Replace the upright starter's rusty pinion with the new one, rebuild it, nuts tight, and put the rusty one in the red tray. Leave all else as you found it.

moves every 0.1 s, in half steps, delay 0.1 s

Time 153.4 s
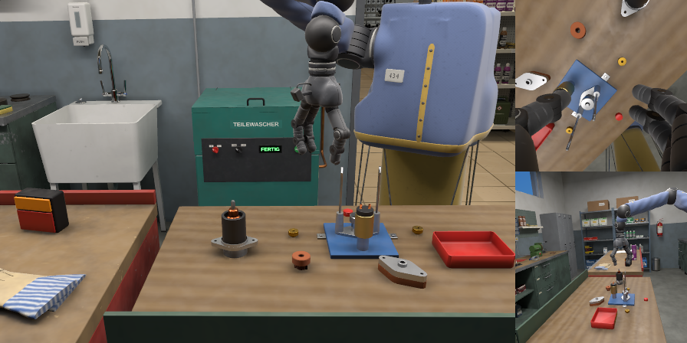C520 R536584511501600500447500585079t500448676i515550678m485550678e489470607

R400512481
R402516484e486516507
R402520484
R404520483
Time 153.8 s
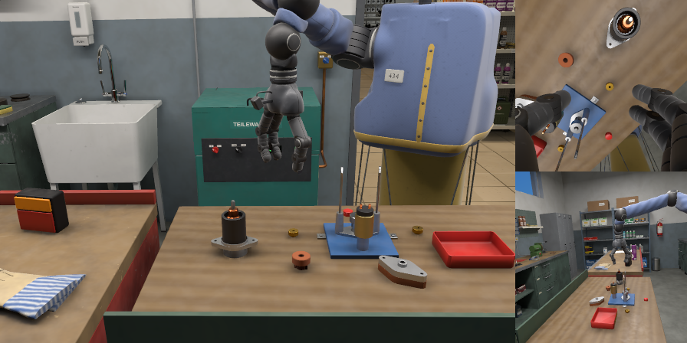C520 R511587507501600500447500585079t500448676i515550678m485550678e485473610

R406526482
R409532484
R426538487
R442540489
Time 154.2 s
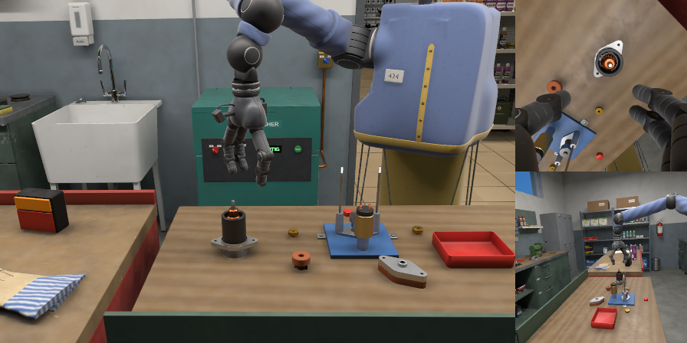C520 R491594503501600500447500585079t500448676i515550678m485550678e482478610

R464536493
R482530498
R494516499
R500504500
